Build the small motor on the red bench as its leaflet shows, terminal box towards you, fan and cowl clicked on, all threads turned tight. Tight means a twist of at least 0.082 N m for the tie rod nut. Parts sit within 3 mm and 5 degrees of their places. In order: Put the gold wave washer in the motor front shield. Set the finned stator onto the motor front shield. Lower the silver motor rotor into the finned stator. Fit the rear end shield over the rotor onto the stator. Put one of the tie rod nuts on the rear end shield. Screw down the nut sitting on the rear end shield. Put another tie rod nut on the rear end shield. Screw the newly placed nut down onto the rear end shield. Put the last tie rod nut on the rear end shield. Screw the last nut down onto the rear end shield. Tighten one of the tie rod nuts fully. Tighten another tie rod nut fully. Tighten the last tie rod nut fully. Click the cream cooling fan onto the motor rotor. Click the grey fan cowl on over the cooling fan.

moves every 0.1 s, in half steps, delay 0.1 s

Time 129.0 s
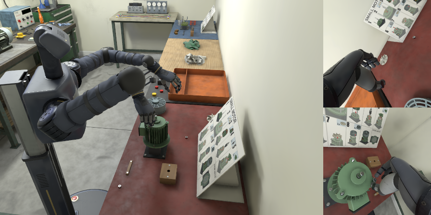C533 R483672486500600500558500419007t515531624i515563625m506543574r490540566l478539560e474591435 L514674571535593507421525556046t515484624i521423626m504422625r487422622l472420609e410638620

R498500500
Lt499503501i499496501m500505498r500501499
Lt500512502i498487502m501517488r501514494l501506499
Lt500521501i496478500m502530471r502531478l504524492
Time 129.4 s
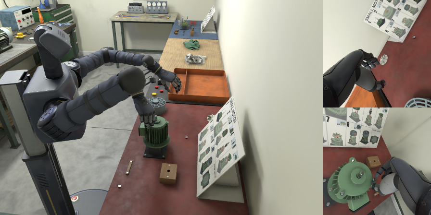C533 R483672486500600500558500419007t515531624i515563625m506543574r490540566l478539560e474591435 L514674571535593507421525556048t515485625i521420626m504425624r487423621l472421609e410638620

Lt500524498i495478497m502526461r502533459l507539472
Lt500517497i496486496m502515463r501521455l505531458
Lr501507469l502515460
Lr501501486l501503480
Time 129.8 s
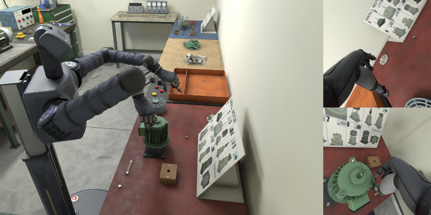C533 R483672486500600500558500419007t515531624i515563625m506543574r490540566l478539560e474591435 L514674571535593507421525556069t515511624i515397625m506456579r489459575l479461574e409638620

Ll501500495
R500496500 L496498497t500497501i500503500r500500498l500499497
R500478500500498500500 L485494481500502500500t500489501i500511500
R502456498498494500500 L469490460t500489501r500500499
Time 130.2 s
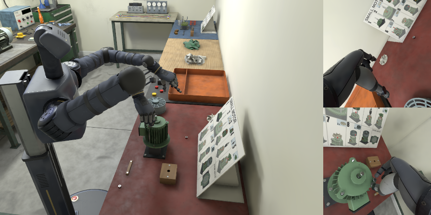C533 R483671486500600500558500419007t515531624i515563625m506543574r490540566l478539560e474590435 L514674570535593507421525556067t515511624i515402626m506456575r490460567l479461561e409638620

R510444492496486497500e475460481 L453484438500504500500t500487500i500506499
R517442483494478497500e462446474 L441480424500506502500t500489500i500508499
R529446475493466495500e463454460 L436478417498508502500t500488500i500512500
R538450471491454494500e472472444 L435478412498510502500t500487500i500512500
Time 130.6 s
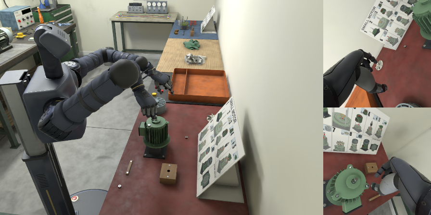C533 R486660484502600497568496427007t515531624i515563625m506543574r490540566l478539560e469583431 L503671557535594506423525559044t515495624i515414625m506456575r490460566l478461560e408637621

R541460467489448492500 L436480410499510504500t500489500i500512500
R539468467490444488500 L438482409499512504500t500490500i500512500
R537474468490442486500e490514415 L438484409497514506500t500491500i500505500
R536476470492442486500e487522408 L438484407497516506500t500491500i500505500
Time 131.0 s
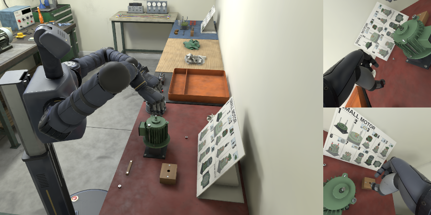C533 R495651477512599492590486459007t515531624i515563625m506543574r490540566l478539560e464579417 L489667537533594502428524565023t515481624i515429626m506456575r490460566l478461560e411636620

R536480470494442487500e478528402 L440486407497518506500t501496499i501508498m500500499r500500499
R537480466495442485500e469536394 L443488406497520506500t502478493i504527491m500500497r500500497l501500498
R542478461497442483500e462548387 L445490404497522506500t500497499i500503499m500501500r500499500l501500500
R549474458499444485500 L449494405497522506500t502480493i502515494m500500499r500500499l501500499
